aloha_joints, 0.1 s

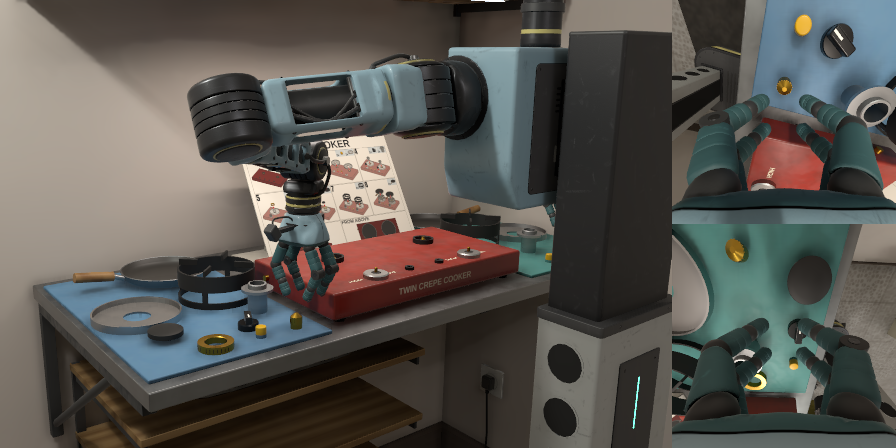R joints 28 109 -58 114 -85 57 7, 311 -492 85, 0 0 -100, -100 -5 0, 29, tips 19 -23 131, 19 22 131, -19 22 131, -19 -22 131. L joints 77 85 -103 140 -111 75 74, 297 274 75, 0 0 -100, 96 27 0, 30, tips 18 23 131, 19 -23 131, -19 -23 131, -19 23 131. Torso joints 715. Base. Camera -664 938 464, 77 -59 -23, -60 -80 1
[1.341, 1.484, -1.790, 2.442, -1.935, 1.305, 1.287, 0.27, 0.018, 0.023, 0.131, 0.019, -0.023, 0.131, -0.019, -0.023, 0.131, -0.019, 0.023, 0.131, 0.491, 1.905, -1.019, 1.994, -1.488, 1.002, 0.114, 0.26, 0.019, -0.023, 0.131, 0.019, 0.022, 0.131, -0.019, 0.022, 0.131, -0.019, -0.022, 0.131, 0.715, 0.000, 0.000, 0.000]

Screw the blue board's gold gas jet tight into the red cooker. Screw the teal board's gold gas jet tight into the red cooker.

[1.341, 1.484, -1.789, 2.443, -1.935, 1.305, 1.287, 0.27, 0.018, 0.023, 0.131, 0.019, -0.023, 0.131, -0.019, -0.023, 0.132, -0.019, 0.023, 0.131, 0.497, 1.872, -0.981, 2.002, -1.507, 1.040, -0.227, 0.27, 0.019, -0.023, 0.131, 0.019, 0.023, 0.131, -0.019, 0.023, 0.131, -0.019, -0.023, 0.131, 0.714, 0.000, 0.000, 0.000]
